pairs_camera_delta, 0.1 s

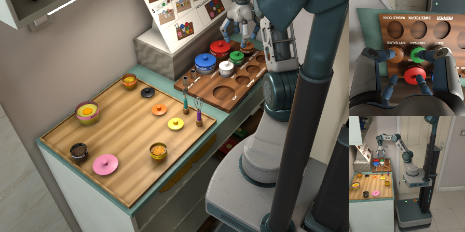R 265 -319 1536, 7 69 72, -99 14 -4, 82, tips 0 -52 157, 49 0 157, 0 49 157, -50 0 158. Base. Camera 1838, -7 -69 -72

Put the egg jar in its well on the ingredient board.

position x=-44 y=+14 z=-33 rotation rx=-0.3 ry=+0.0 rz=+0.0 grip=+14 thumb thumb_x=+0 thumb_y=-6 thumb_z=+0 index index_x=+8 index_y=+0 index_z=+0 middle middle_x=+0 middle_y=+8 middle_z=+0 ring ring_x=-8 ring_y=+0 ring_z=+0 | base forward=+0 left=+0 turn_left=+0.0
